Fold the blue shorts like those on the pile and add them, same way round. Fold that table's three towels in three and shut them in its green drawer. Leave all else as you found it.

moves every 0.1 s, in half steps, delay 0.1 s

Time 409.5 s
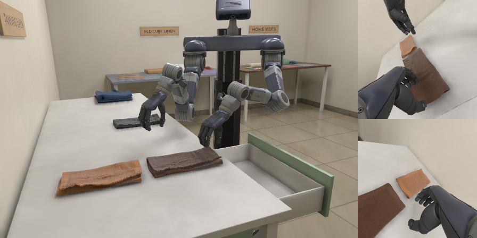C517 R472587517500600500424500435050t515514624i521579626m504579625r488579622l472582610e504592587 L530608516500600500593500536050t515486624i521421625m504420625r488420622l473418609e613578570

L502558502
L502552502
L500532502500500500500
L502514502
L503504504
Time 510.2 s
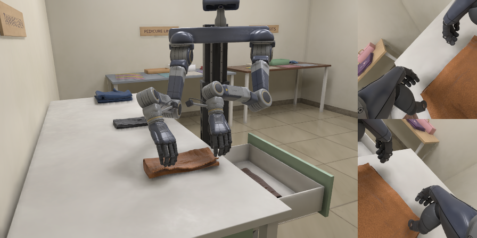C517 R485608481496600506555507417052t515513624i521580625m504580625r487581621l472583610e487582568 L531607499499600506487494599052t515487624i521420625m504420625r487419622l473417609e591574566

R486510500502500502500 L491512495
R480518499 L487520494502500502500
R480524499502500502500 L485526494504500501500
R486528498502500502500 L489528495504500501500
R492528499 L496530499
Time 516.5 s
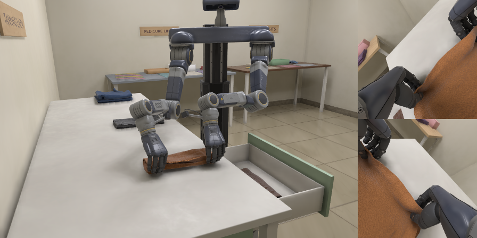C517 R477620486494599509555510417005t516531624i522552626m502550625r487547622l473549609e486584571 L526620503498599510487490599003t516464623i522444626m506448625r487451622l472449609e588576569

Rt505543478i496474487m503487494 Lt505461478m499513494r501502500
Rt505543478i496473486m502486493 Li498524488l500501500
Rm500485493 Lt506460478
Rt505545477m503485493 Lt506460478i499525488
Lr500502499
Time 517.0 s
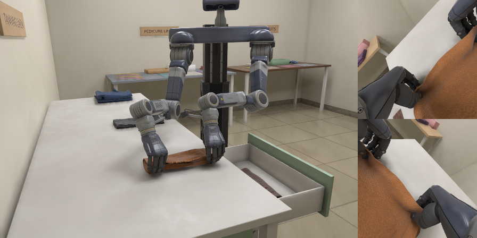C517 R477620486494599509555510417005t516531624i522551626m503549626r487547622l473549609e486584571 L526620503498599510487490599003t515463623i521444626m503448625r487451623l473451609e588576569

Lm502514493
R498502502 L505506505
R499494504 L505498505
R497484506498502498500 L505488507498500498500t506459478i498526488m504513494
R497472508495502497500 L505476509496500499500
R499462508494502497500 L504466512494500499500
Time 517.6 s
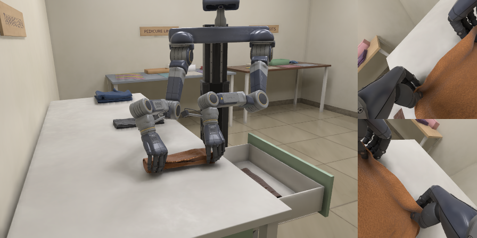C517 R477618486495600508555509417004t516531624i522552626m503549627r487547622l473549609e486585572 L526618503499600509487491599002t515464624i521445626m501449626r487451622l473451609e589577569

R499460508494502499500m502485491 L504462512494500499500t506458477i498526488m504514493
R499460508494500499500 L503464510494500499500i498527487
R497460506495500497500 L503464510496500499500t506458476m504515492
R497460506495502497500 L501462508496502499500t506457476i498527487
R497460506495502497500 L501462508494502499500
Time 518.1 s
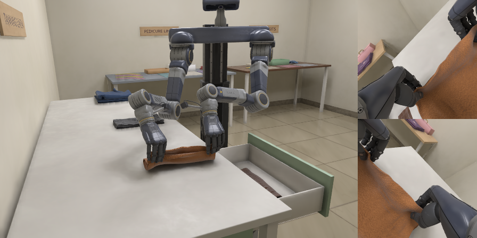C517 R477608488498600503555504416004t516531624i522552626m504549627r487547622l473549609e485585572 L526608505499600504487496599002t515464624i521445626m502449626r487451622l473451609e589576569

R499466506496502499500 L503468510494500499500m504515492
R499472506496502499500 L503474508
R499480504 L503484506
L503492504
hold
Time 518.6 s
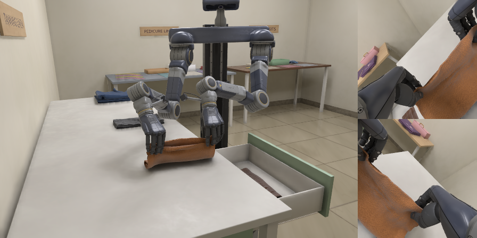C517 R477602489500600500554500416004t516532624i522552626m504550627r487547622l473549609e485585572 L526602506500600501488499599002t515464624i521446627m501449626r487451622l473451609e589576568

hold
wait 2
R499482506498500498500 L503484506496500499500
R499466510494500499500 L501468510494500499500
R502452514492500499500 L502454514492502497500
R504446518490500497500 L504448516489502495500
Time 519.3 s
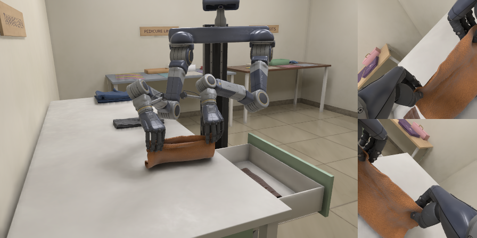C517 R477597490501600498554498416004t516532624i522552626m504550627r487547622l473549609e485585572 L526598507501600498488502599002t515464624i521445627m501449626r487451622l473451609e588575568

R511450519489502495500 L508452515490502497500
R517460520489504495500 L516462514490502497500m504516492
R527468521490504497500 L528472512492504497500
R537474523492504497500 L540478513492506497500e533510502
R550480527492506497500 L551482515492506497500e543516506
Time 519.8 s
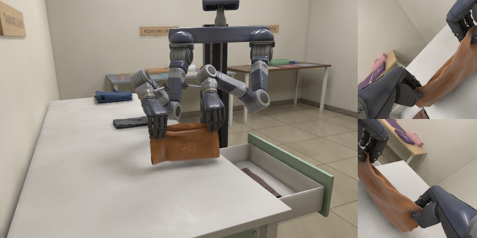C517 R481587494504599488552488415004t516532624i522552626m504550627r487547622l473549609e487587576 L530587510504599488491512599001t515464624i521445627m503449627r487451622l473451609e593576568

R556482529492508497500 L559484518492506497500i497528486
R556486529492506497500 L561488520492506497500
R555492531492506497500 L559492518492506497500
R552496529494508499500 L557496516494508499500
R550498527496508499500 L555498515496508499500
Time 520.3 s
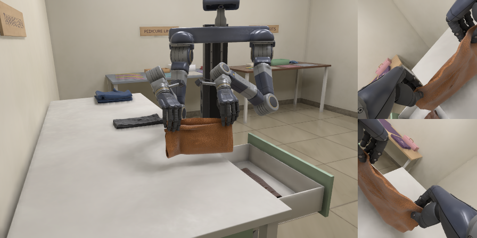C517 R496584501505598480546480413004t516532624i522552626m504550627r487547622l473549609e494593585 L546584514505598480498520598001t516464624i522446627m503449627r487451622l473451609e605584575

R550498527498508498500 L552500513498508498500
R548500528498508500500 L550500513500508498500
R548500528498508500500 L551498515500508500500
R548500528498508498500 L551498515498508500500
R548500530498510498500 L552500513498508498500e532520540
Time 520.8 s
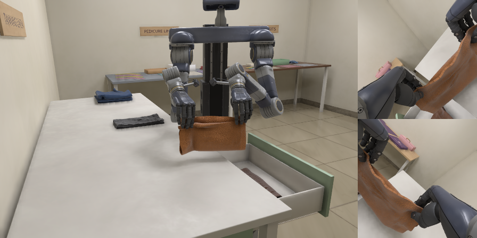C517 R509584508504597477539478411004t516532624i522552626m504550627r487547622l473549609e499596594 L560584518504597478506522597001t516463624i522445627m503449627r487451622l473451609e614590585

R550500529498510500500 L550502513498508498500e528518543
R548500528498508500500 L550502513498510500500e521518548
R548500528498508500500 L550502513498510500500
R548502530498508500500t506544477 L550502513498508500500
R548502530498508500500 L550502513498508498500
